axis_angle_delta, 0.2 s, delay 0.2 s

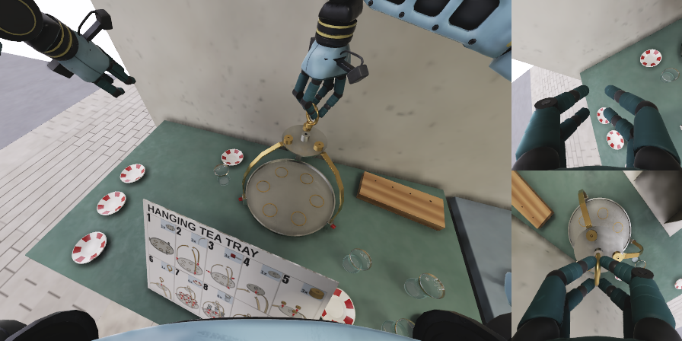R 504 -132 381, 3 -2 -100, -37 93 -3, 2, tips 19 -7 130, 19 11 130, -19 9 130, -19 -10 130. L 579 327 409, 64 0 -77, -54 -71 -45, 21, tips 19 18 131, 19 -18 131, -19 -18 131, -19 18 131. Base. Head 0 52. Camera 129 1 634, 61 0 -79, 0 -100 0

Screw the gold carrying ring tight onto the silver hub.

right position: 0.0 0.1 -0.5; rotation: 0.66 0.75 -0.02 0.4; gripper: 0.0; thumb: 0.0 1.1 -0.5; index: 0.0 -1.9 -1.0; middle: 0.0 -1.9 -1.0; ring: 0.0 2.0 -1.0
left position: 0.0 0.0 0.0; rotation: 1.00 0.08 -0.02 0.1; gripper: 2.1; thumb: 0.0 0.0 0.0; index: 0.0 -0.1 0.0; middle: 0.0 -0.1 0.0; ring: 0.0 0.0 0.0
base: 0.0 0.0 0.0
